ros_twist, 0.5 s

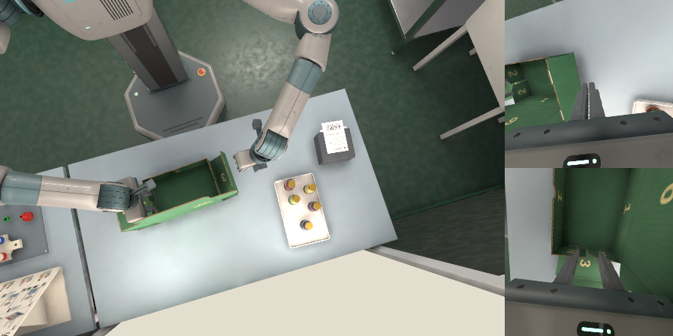R 640 -119 89, 2 3 -100, 100 -1 2, 43. L 641 222 106, -1 -35 -94, 1 94 -35, 4. Base. Camera 798 203 1132, -14 5 -99, 34 94 0

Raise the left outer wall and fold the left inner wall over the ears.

right_twist: {linear: {x: 0.000, y: 0.000, z: 0.000}, angular: {x: 0.00, y: 0.00, z: 0.00}}
right_gripper: {position: 0.042}
left_twist: {linear: {x: -0.002, y: -0.107, z: 0.009}, angular: {x: -0.08, y: 0.01, z: 0.01}}
left_gripper: {position: 0.045}
cmd_vel: {linear: {x: 0.000, y: 0.000}, angular: {z: 0.000}}
